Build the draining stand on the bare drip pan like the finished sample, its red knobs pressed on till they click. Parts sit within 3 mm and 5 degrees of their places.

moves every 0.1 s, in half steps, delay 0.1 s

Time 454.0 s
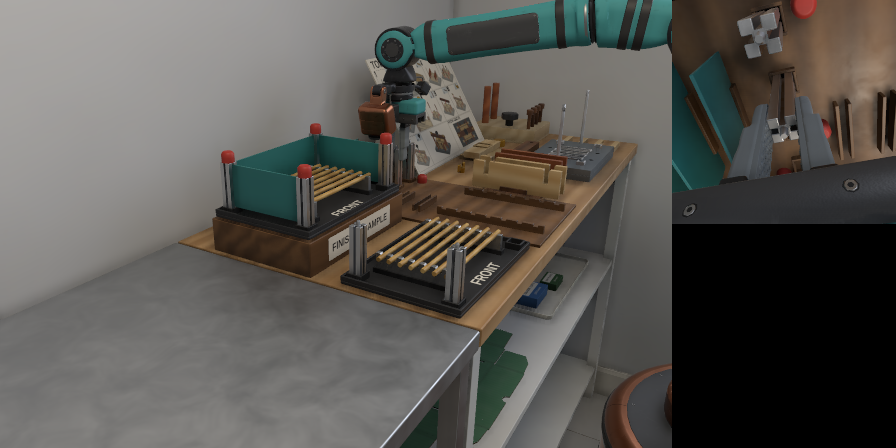C521 R530588585500600500584500446019

R506400487
R508394469
R513410442500502500500
R517436416
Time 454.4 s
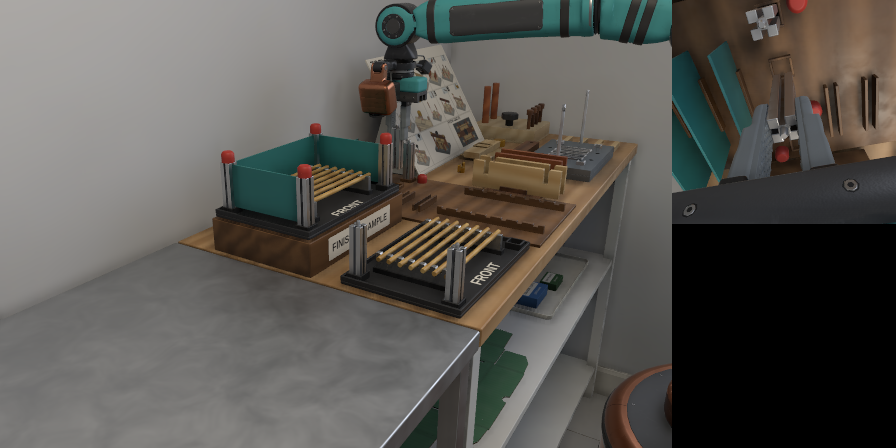C521 R530575583500600500584500446019

R522466393
R524494378
R525512369500502500500
R526522364
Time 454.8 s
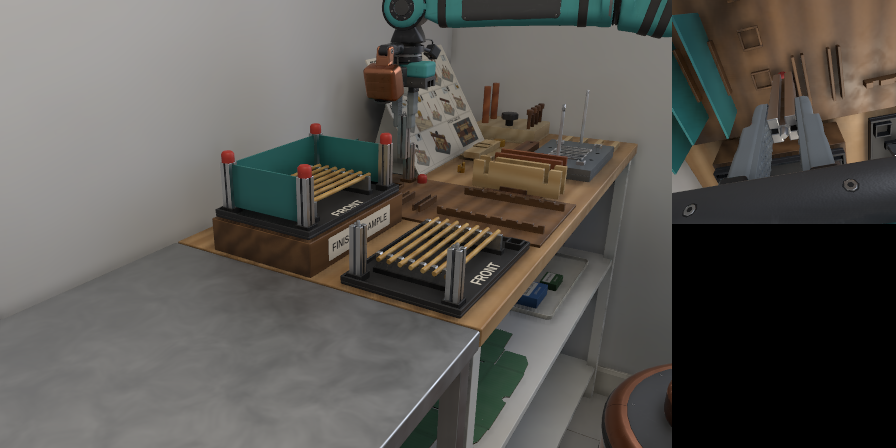C521 R533568569500600500584500446019

R528526363
R527526363
R527526363
R525526364498502501500
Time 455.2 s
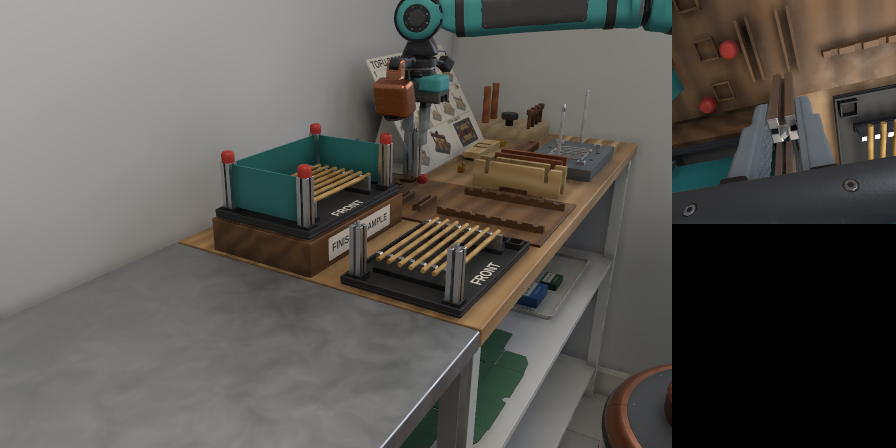C521 R536572547500600500584500445019

R524528376
R522534395
R517538424
R512538453
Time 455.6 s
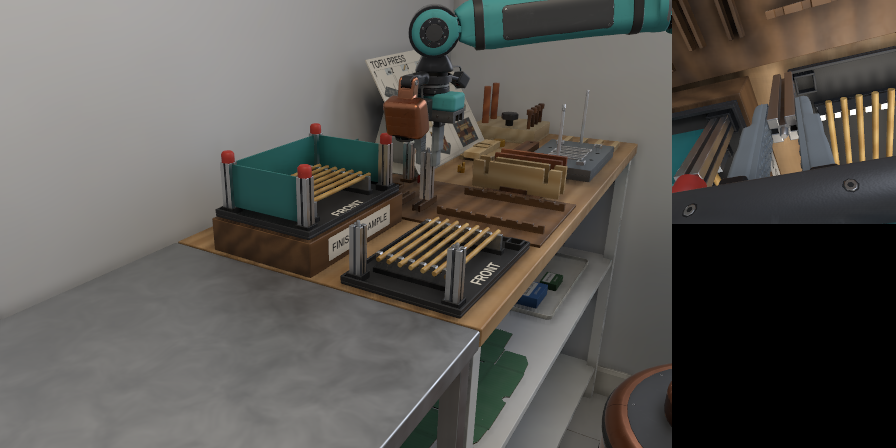C521 R540577528500600500583500444019

R508532476
hold
hold
hold
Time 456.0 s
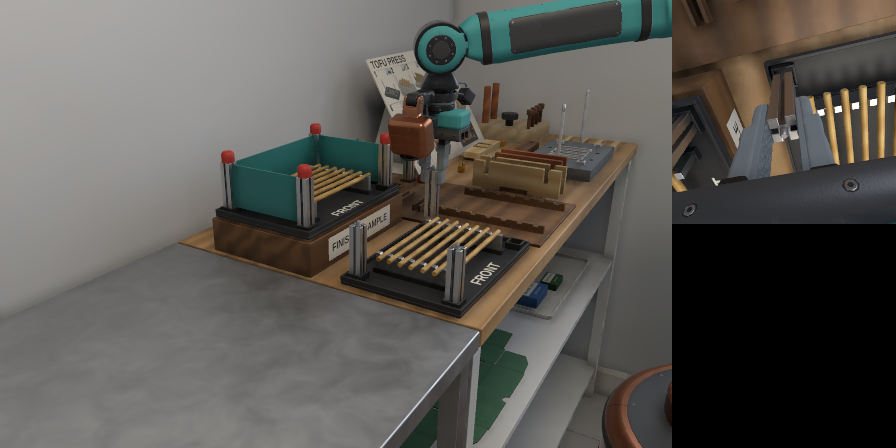C521 R541582522500600500583500444019

hold
R503504501
R503510501
R503518501
R502520499
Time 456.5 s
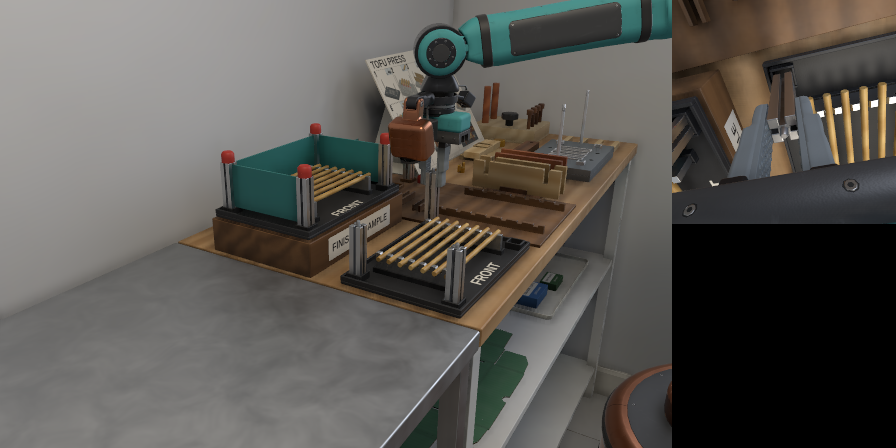C521 R541584521500600500583500444019

R502522499
R503522501
R503514501
R503506501
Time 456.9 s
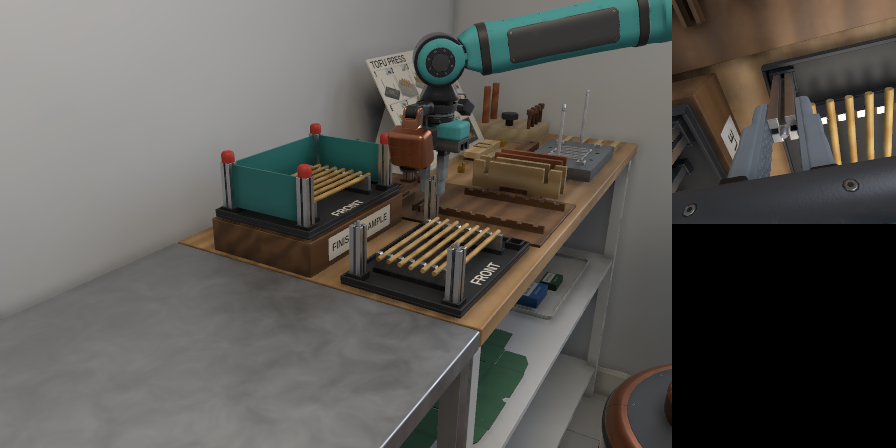C521 R541587521500600500583500444019

hold
hold
R503500501502500499513
hold
